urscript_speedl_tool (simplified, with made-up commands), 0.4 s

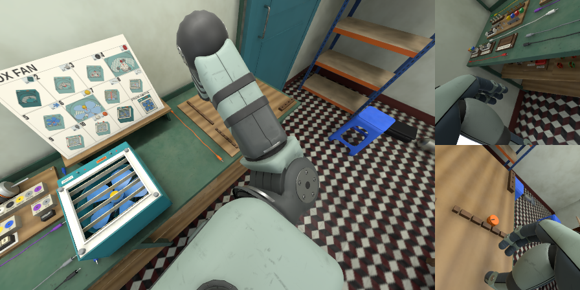R 88 540 501, 1 100 1, 96 -2 30, 33, tips 13 16 104, 20 62 105, 6 62 105, -8 34 56. L -462 472 -444, 0 100 0, 99 0 15, 81, tips 13 10 103, 18 -89 104, 3 -89 105, -11 -90 102. Base. Head -48 57. Camera 640, 0 84 54, 100 0 0

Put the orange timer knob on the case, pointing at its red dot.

right: speedl(in_tool([0.044, 0.167, 0.032, 0.03, -0.01, 1.14]), a=5)
right: rq_move(151)
right: set_thumb([0.000, 0.000, 0.000])
right: set_index([0.000, 0.000, 0.000])
right: set_middle([0.000, 0.000, 0.000])
right: set_ring([0.000, 0.000, 0.000])
left: speedl(in_tool([0.000, 0.001, -0.001, 0.00, 0.00, 0.00]), a=5)
left: rq_move(0)
left: set_thumb([0.000, 0.000, 0.000])
left: set_index([0.000, 0.000, 0.000])
left: set_middle([0.000, 0.000, 0.000])
left: set_ring([0.000, 0.000, 0.000])
set_base([0.000, 0.000, 0.000])
set_head([0.00, 0.00])
